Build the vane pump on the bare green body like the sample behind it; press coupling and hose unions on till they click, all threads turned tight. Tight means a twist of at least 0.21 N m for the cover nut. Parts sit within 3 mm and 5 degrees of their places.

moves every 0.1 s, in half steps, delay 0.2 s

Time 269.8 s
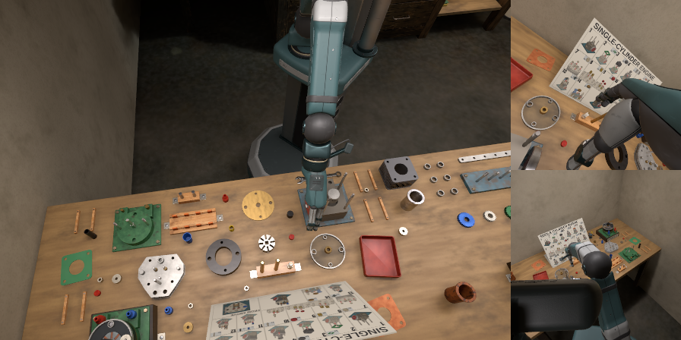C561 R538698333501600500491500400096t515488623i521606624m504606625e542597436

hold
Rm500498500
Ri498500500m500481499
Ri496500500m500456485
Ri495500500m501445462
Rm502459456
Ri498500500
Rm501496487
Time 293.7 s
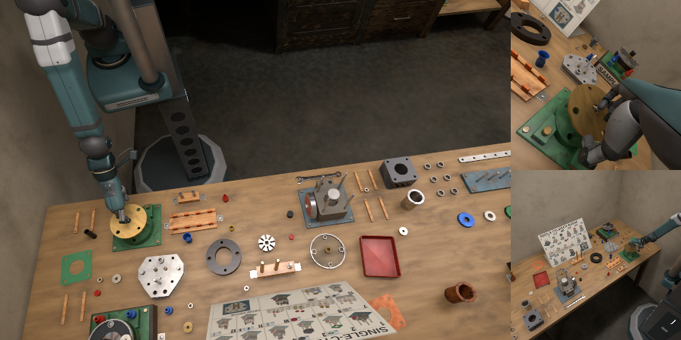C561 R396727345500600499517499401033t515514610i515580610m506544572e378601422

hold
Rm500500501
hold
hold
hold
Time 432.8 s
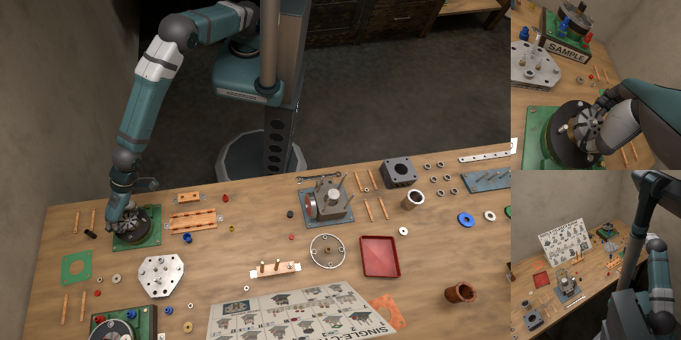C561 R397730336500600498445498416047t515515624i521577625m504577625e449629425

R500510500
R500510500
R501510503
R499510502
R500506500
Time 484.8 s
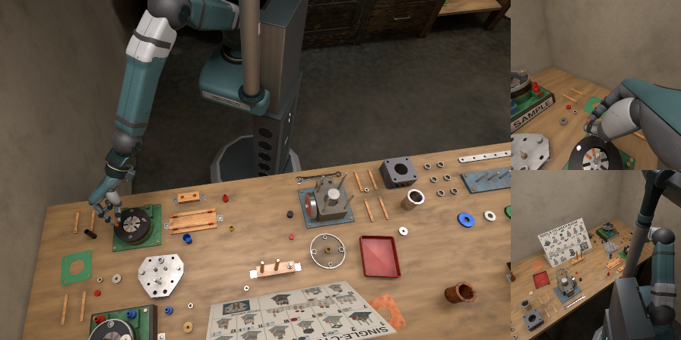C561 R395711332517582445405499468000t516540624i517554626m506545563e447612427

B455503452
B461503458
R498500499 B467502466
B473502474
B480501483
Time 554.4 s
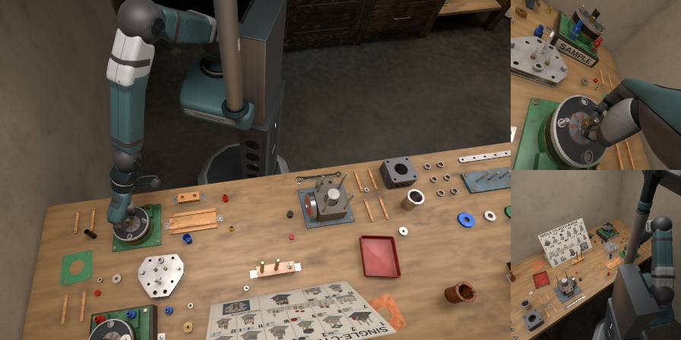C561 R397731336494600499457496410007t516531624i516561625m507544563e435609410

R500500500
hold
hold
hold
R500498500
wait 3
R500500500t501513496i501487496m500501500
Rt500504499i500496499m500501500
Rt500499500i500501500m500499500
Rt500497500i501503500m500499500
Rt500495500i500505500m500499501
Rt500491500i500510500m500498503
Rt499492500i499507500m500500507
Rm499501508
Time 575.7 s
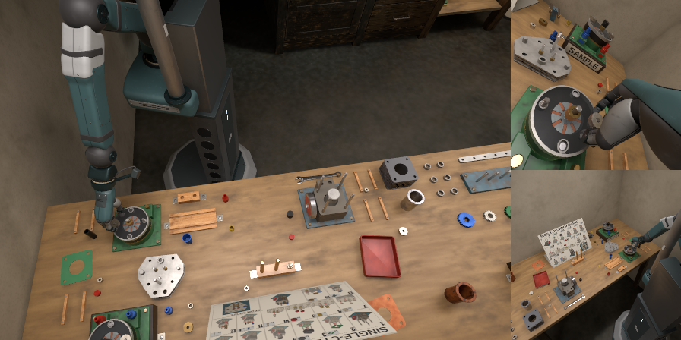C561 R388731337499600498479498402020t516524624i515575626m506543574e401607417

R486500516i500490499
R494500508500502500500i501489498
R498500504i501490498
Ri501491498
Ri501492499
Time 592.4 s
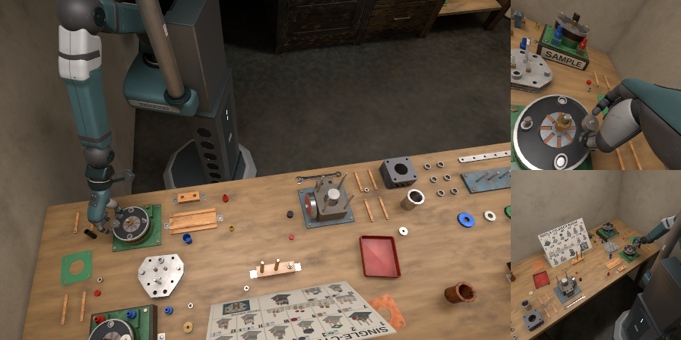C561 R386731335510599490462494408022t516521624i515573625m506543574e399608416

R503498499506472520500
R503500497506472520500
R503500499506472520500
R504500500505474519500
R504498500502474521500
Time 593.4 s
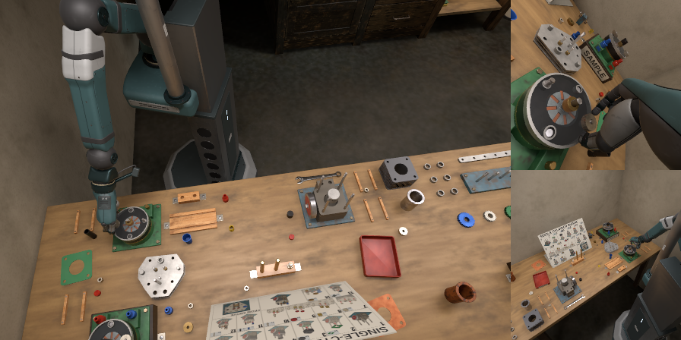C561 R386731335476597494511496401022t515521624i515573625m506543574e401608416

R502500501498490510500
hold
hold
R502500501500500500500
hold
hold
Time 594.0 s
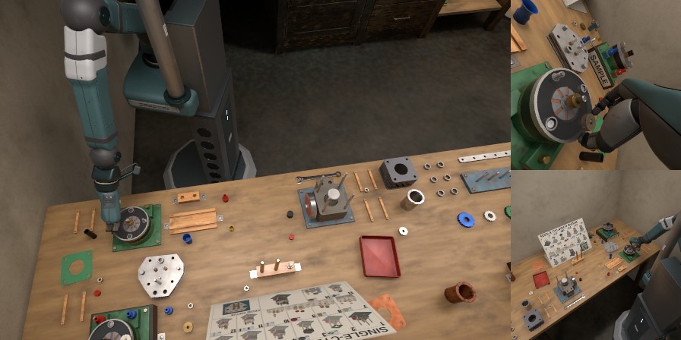C561 R386731335467594489522497403022t515521624i515573625m506543574e402608416

R502500501
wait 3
Rt500504500i500496500
hold
Ri500496500
Rt500503500i500496500
Rt500503500i500496500
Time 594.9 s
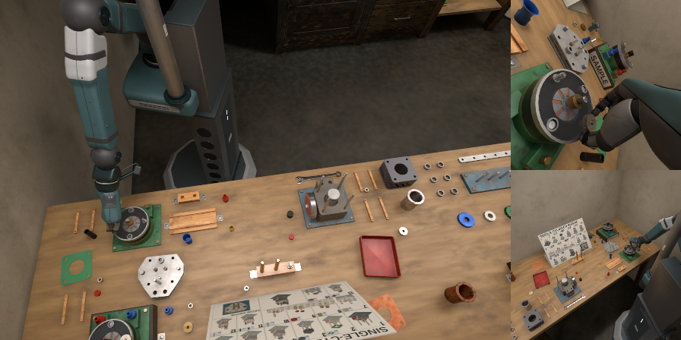C561 R386731335468594489522497403018t515524624i516570625m506543574e402608416

Rt500503500i500496500
Rt500503500i499500500
Rt500504500
R500500500t500507499i501491498m500500499
Rt502519494i504478493m500500497
Rt503530488i506468486
Rt503532486i505468485m500500497
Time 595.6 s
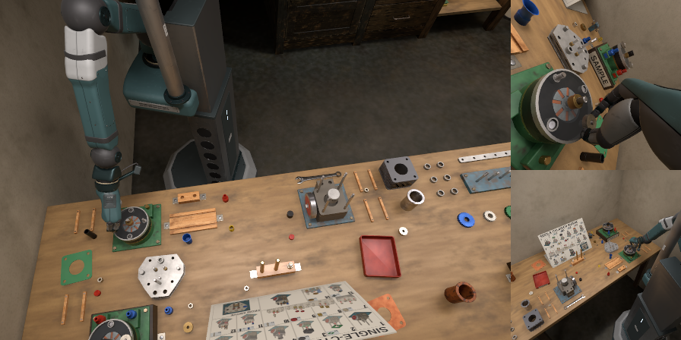C561 R386731335468594489522497403012t515528624i515566625m507544574e402608416

R500500500502504496500t503533486i505467485m500500497
R498498499503512488500t504532486m500500497
R496498498504522482500m500500497
R496500498502526477500m500500497
R496500500502530477500
R496500500502530477500t507533486m500500497
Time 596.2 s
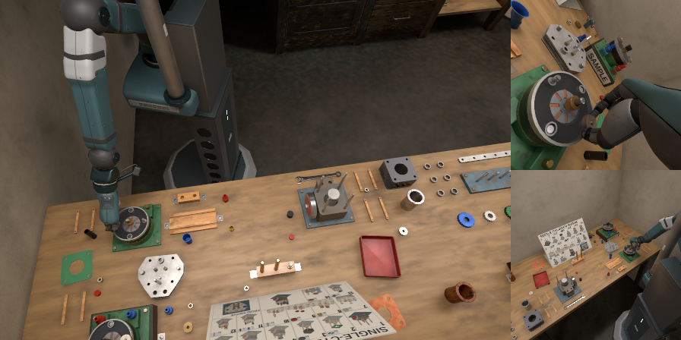C561 R386731335474596493514497401010t514529624i517564625m507544568e402608416

R496500500500530476500
R495500502497530477500t511533486i504469485m500501497
R493500501497530477500
R492500503496532479500t515533486
R494500504494532478500
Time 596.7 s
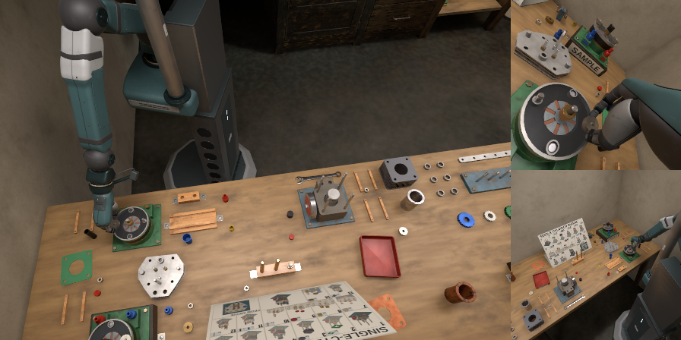C561 R386731335496600497483496402010t507529623i517563625m507544564e400609416

R498500504492530479500
R498500504493526482500
R500500504494520484500t518532486i505469486
R500502504496514489500
Rt521532487
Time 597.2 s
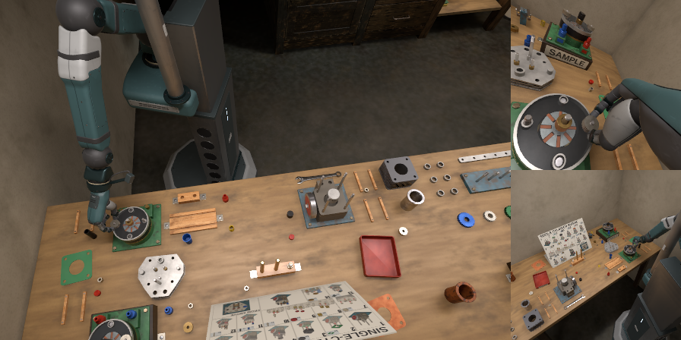C561 R386731335513599491459497409009t505531623i516563625m507545563e399609416

hold
hold
R497502503499504497500t516532486i505469486
R497502503496508494500t516530487i505471487
R497502503496510494500t516529488i504472488
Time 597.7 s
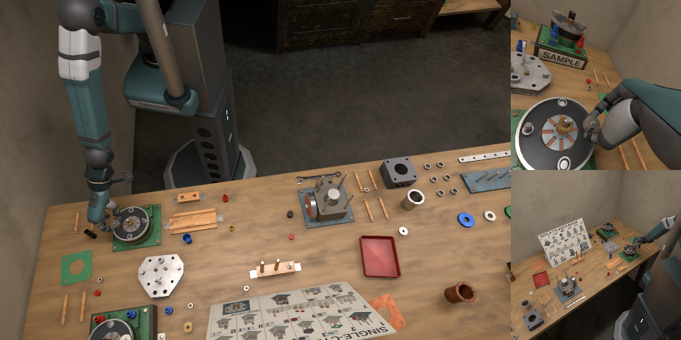C561 R386731335517598488453497412010t511530623i516564625m507545563e399608416

R497502503496510494500i505473489
R493502506497510492500t504524491i504475490
R496502514497510492500t491507498i505477490
R500500515496510494500t491497503
R500500515498508495500i504479491
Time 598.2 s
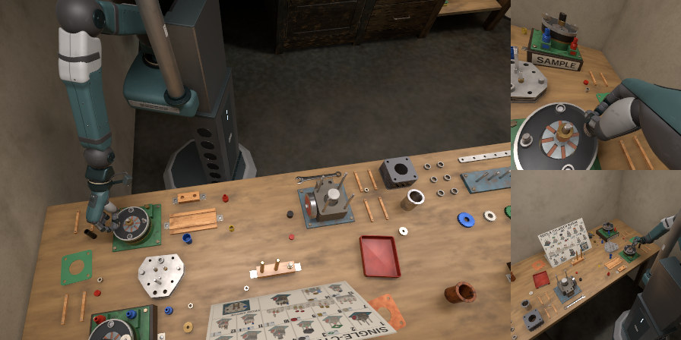C561 R386732333521596483446497416000t527554614i516559624m507545563e399609416

hold
R500502515t494497501
R501498503500500500500t494501500i505476490
hold
Rt494503500i504476490
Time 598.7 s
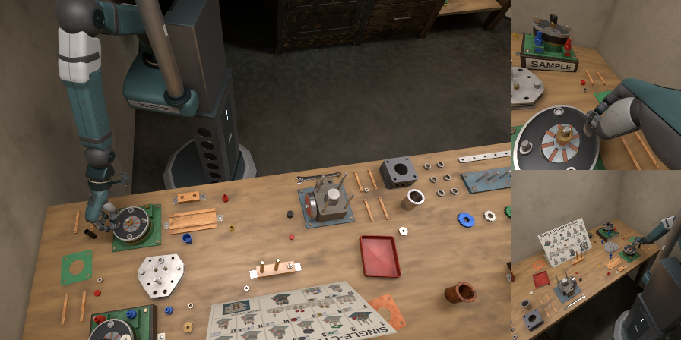C561 R386731333524595479442497419000t524554615i516559624m507545563e398609416

R500498509t495505499
Ri505476489
Rt494506497i504475488
R501496507t493500500i503481492m500500501
R501488507t492484505i501498498m500499505
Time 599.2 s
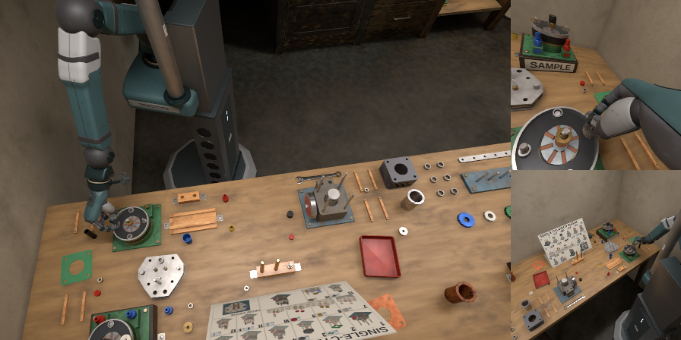C561 R386731333524595479441497419000t524553617i516557625m507545563e398609416

R501484507t491469507i498515501m500499510
R503486503t491468506i494520501m500501508
R500492500t495475503m499500506
hold
R500496500502494505500t499496500m500499502
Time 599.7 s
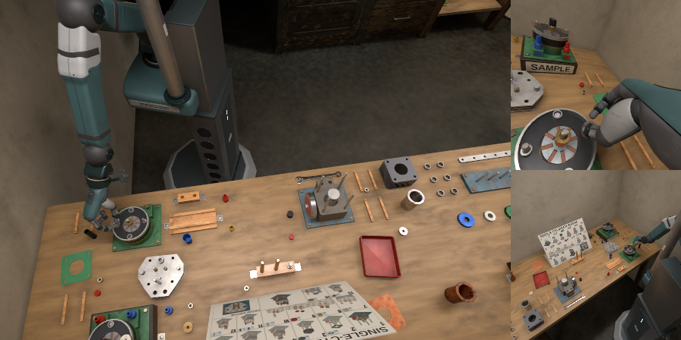C561 R386728334524595479442497419012t517528624i517568626m507544571e399607418

R502496501504488511500
R502494501506482516500t500501500
R502492501509476519500
R502490501509474519500
R502490501508474521500
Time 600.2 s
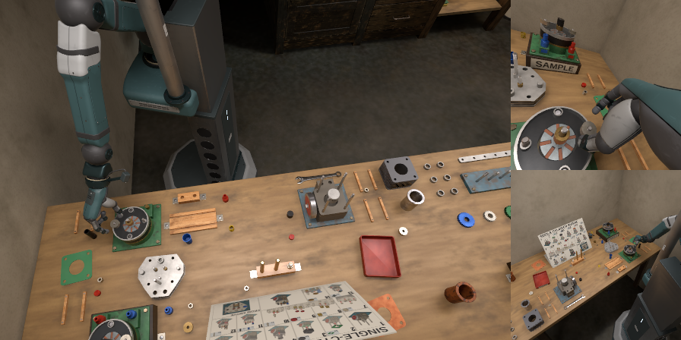C561 R386728334519597483449495414028t515516624i516576626m506543574e399607418

R502492501509474519500
R502494501509474519500
R501494503508476517500
R502494501505482513500
R500496500503490508500
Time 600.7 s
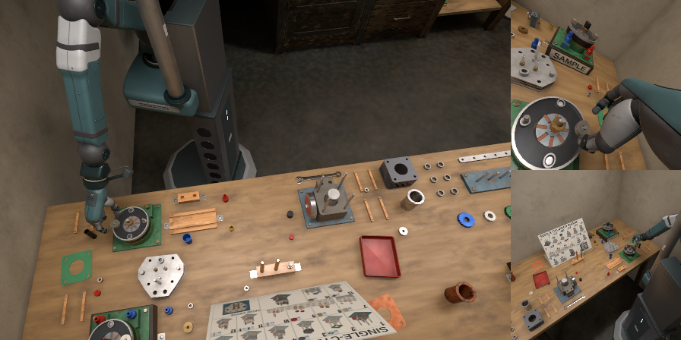C561 R386726335503600494472496404028t515517624i516576626m506543574e400605419

hold
R500500500
R502500501500500500500
Rt500502500i499499500
R502500501500494504500t500504500i500495499
R502502501500486511500t500502500i500499500
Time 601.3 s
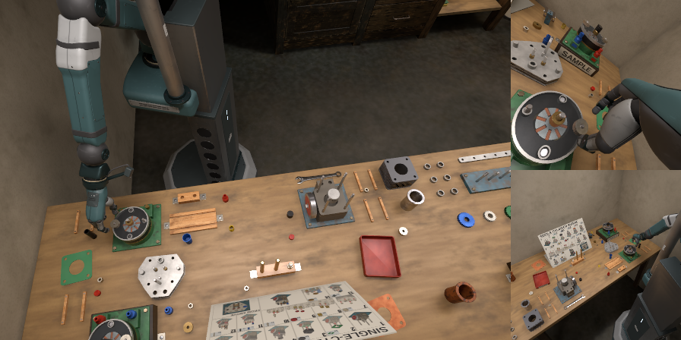C561 R385725335497600497481497402028t515517624i516576626m506543574e401605419

R504502500499478517500
R504504500499472522500
R504504502500470524500
R504504502500472524500
R505504502499472522500
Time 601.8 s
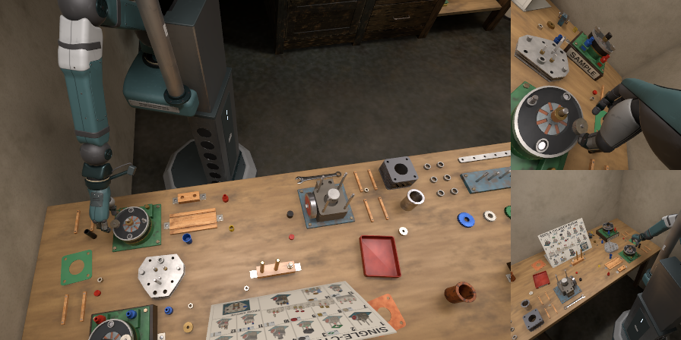C561 R386726335484599495499495400025t515519625i516574626m506543574e402605419

R505506502499474522500
R504518502499480517500
R502534501500490509500
R502530501
R500512500
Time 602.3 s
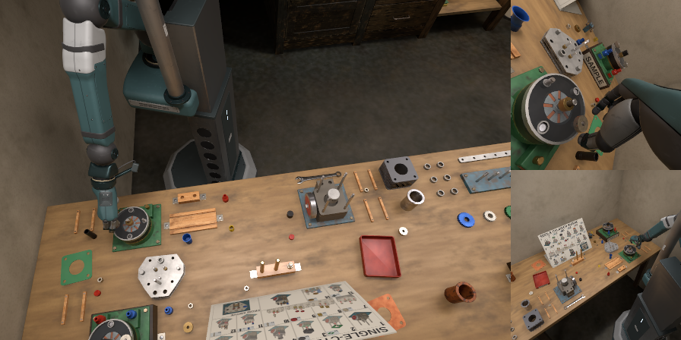C561 R386729335468594490522497402025t515519625i516574626m506543574e402607417

hold
hold
hold
hold
hold
R500498500
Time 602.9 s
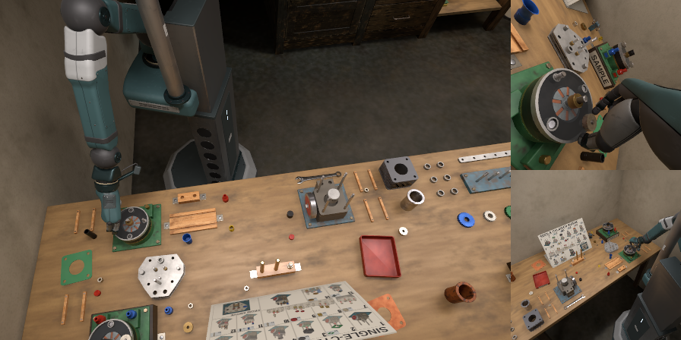C561 R386731335468594490522497403025t515519625i516574626m506543574e402608416

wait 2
R500500500t500502500i500496500
Rt500505500i500493500
hold
Rt500505500i500493500
Rt500505500i500493500
Rt500505500i500493500
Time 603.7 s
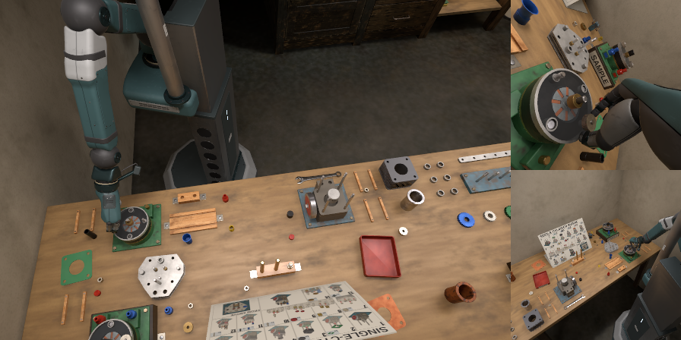C561 R386731335468594490522497403017t515523625i516568626m506543574e402608416

Rt500505500i500498499
Rt500508498i501488497m500500499
Rt502521493i504475491m500500497
Rt503532487i506464484
Rt504533486i507464482m500500497
R499500502500504496500t504534486i506463482m500500497
R498500499502512490500m500500497
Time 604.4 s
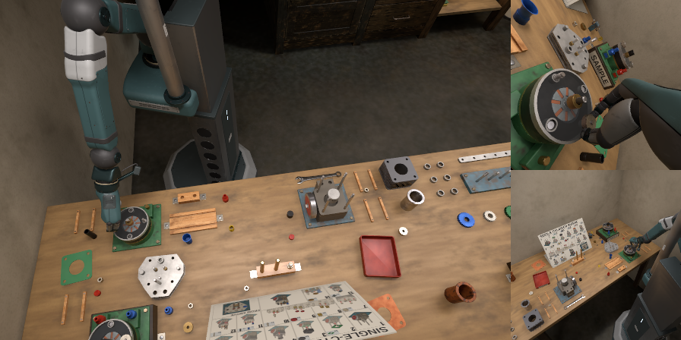C561 R386731335468594490522497403010t515528624i516564626m507543572e402608416

R496498498503518484500i507464482m500500497
R496500500502524481500m500500497
R496500500501526478500
R494498499501526478500t508534485m500500497
R495500502501526478500
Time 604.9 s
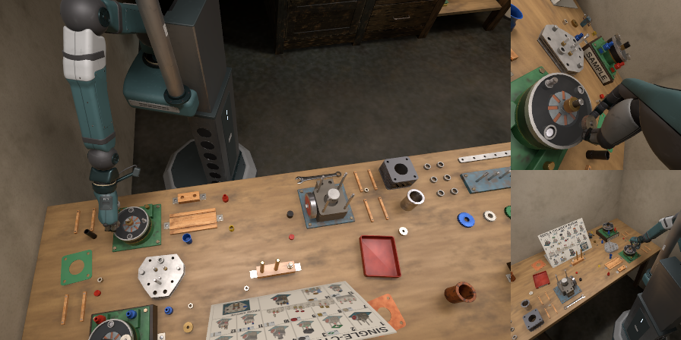C561 R386731334479598495507496400010t512528624i516563626m507544567e401609416

R497500501500528480500
R499500502498528479500t510534485i507465483m500501498
R498500504496528479500
R498500504495528481500
R498500504495526481500
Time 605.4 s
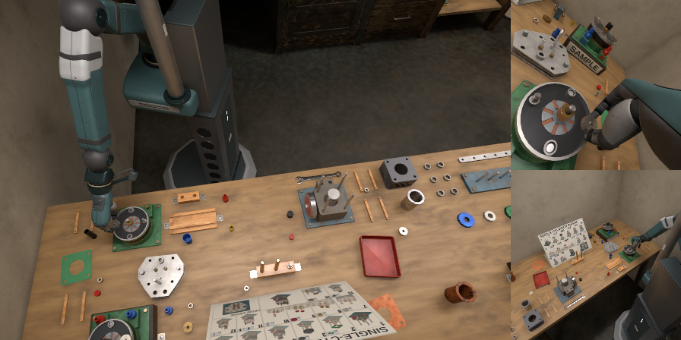C561 R386731334497600497482497402010t509529624i515562626m507544564e400609416

R498500504497522483500t516533486
R498500504497518488500
R500500504497510492500
R501500503t519533486i506466483
hold
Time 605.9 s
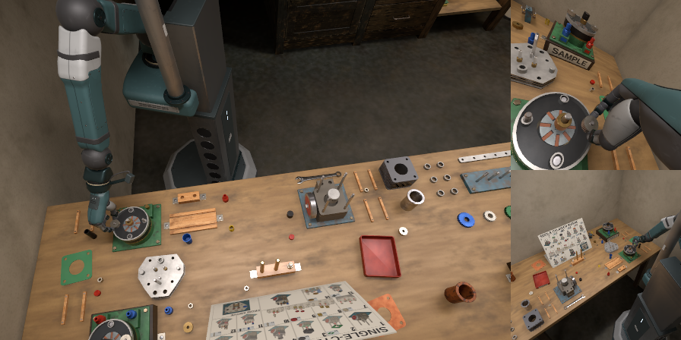C561 R386731334510599493463497407009t506530623i516562626m507545563e399609416

Rt520533486
hold
R501500503499504497500t521531487i505468485
R501500503498508495500t522530488i505469486
R501502503497510492500t522529488i504470487
R501502503497510492500t523529489i505471488
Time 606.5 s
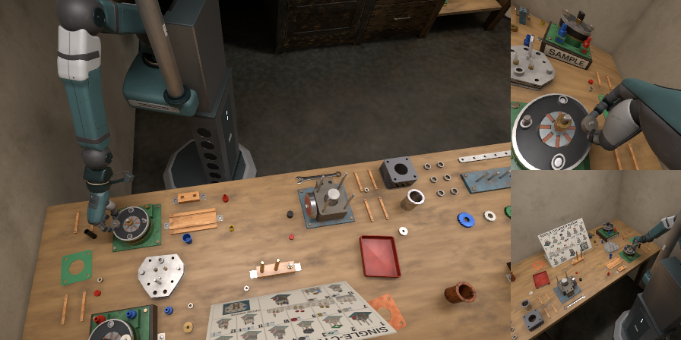C561 R386731335512599491460497409009t506530623i516563626m507545563e399609416

R501502503496510494500t523528489
R501502503496510494500
R499502502497510492500t521528489i505472488
R496502505499510493500t508526490
R495502511500506496500t490509497i505474488
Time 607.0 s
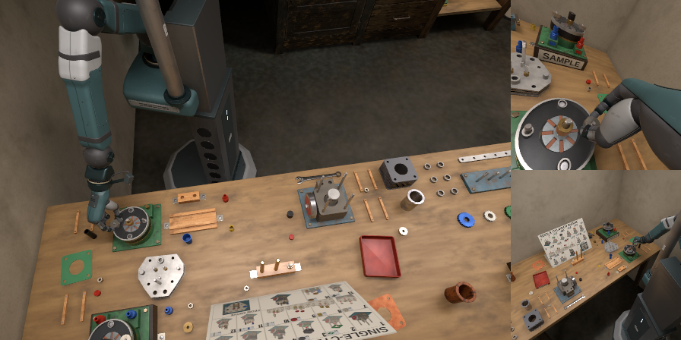C561 R386731333517597486452496412000t529544619i516560625m507545563e399609416

Ri503474488
R503500512
Rt493500501
Rt493502500i504473487
hold
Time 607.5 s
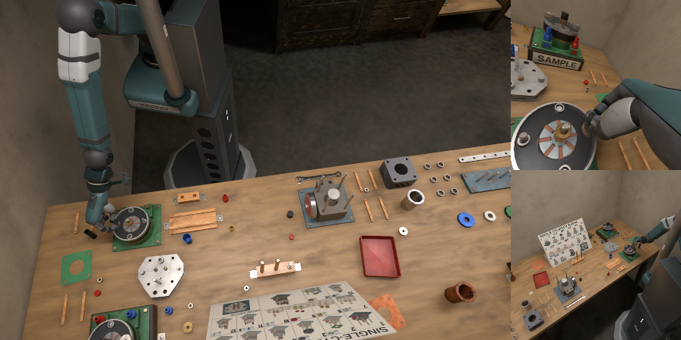C561 R386731333519597485449497414000t525554615i517557625m507545563e399609416

R501498503500500500500
Ri505472487
Rt493503499
Rt493504498
Rt493505498i505474487
R500496509t493503499i504477489
R500490509t492489504i502492496m500499504
R500484509t490472507i499512500m500499505
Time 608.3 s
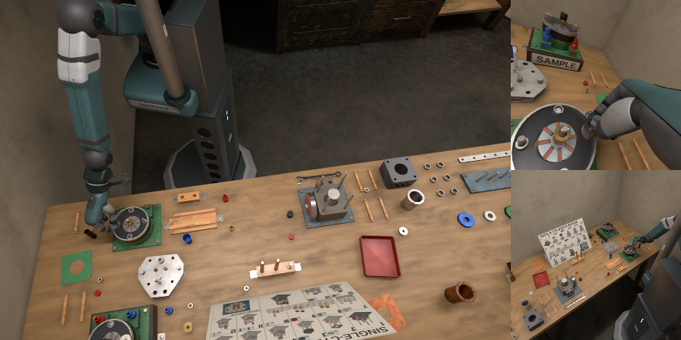C561 R385731332519597485449496414000t525553617i516555625m507545563e399609416

R501482507t490466507i498521500m500499506
R502488505t493471505
Rt496480501
R500498500501496503500t499493500m499500505
R499494502503488508500t500499500
